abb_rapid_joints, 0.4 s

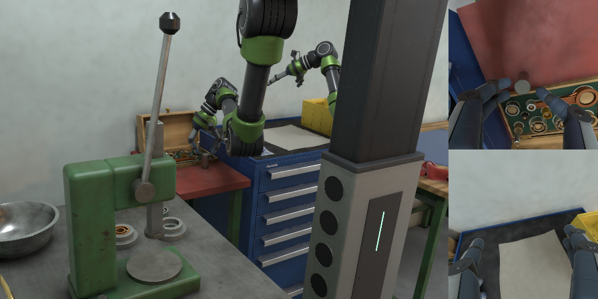R joints 19 13 123 49 -93 81, 627 -299 1192, 76 -9 -64, -12 -99 0, 126, tips 0 -75 146, 12 74 147, -12 74 147. L joints -20 13 97 -39 -107 -101, 531 124 973, -1 -5 -100, 30 95 -5, 41, tips 0 30 145, 12 -28 147, -12 -29 147. Torso joints 735. Base. Camera -764 840 1489, 80 -50 -33, -51 -86 6
T_ROB_R: MoveAbsJ [19.2,12.8,122.6,49.0,-92.6,80.6], vmax, fine, tool0;
T_ROB_R: g_MoveTo 126.1;
T_ROB_R: Set_thumb [0.0,-74.9,145.6];
T_ROB_R: Set_index [11.5,73.7,146.7];
T_ROB_R: Set_middle [-11.5,73.7,146.7];
T_ROB_L: MoveAbsJ [-19.6,13.1,96.6,-39.1,-106.5,-100.6], vmax, fine, tool0;
T_ROB_L: g_MoveTo 40.9;
T_ROB_L: Set_thumb [0.0,29.6,145.3];
T_ROB_L: Set_index [11.5,-28.0,147.1];
T_ROB_L: Set_middle [-11.5,-28.7,146.9];
Set_torso [735.3];
Set_base [0.0,0.0,0.0];

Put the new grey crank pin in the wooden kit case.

T_ROB_R: Set_index [11.5,73.6,146.8];
T_ROB_R: Set_middle [-11.5,73.6,146.8];
T_ROB_L: MoveAbsJ [-19.8,12.3,93.9,-38.6,-104.0,-98.3], vmax, fine, tool0;
T_ROB_L: g_MoveTo 41.0;
T_ROB_L: Set_thumb [0.0,29.7,145.3];
T_ROB_L: Set_index [11.5,-28.1,147.0];
T_ROB_L: Set_middle [-11.5,-28.8,146.8];
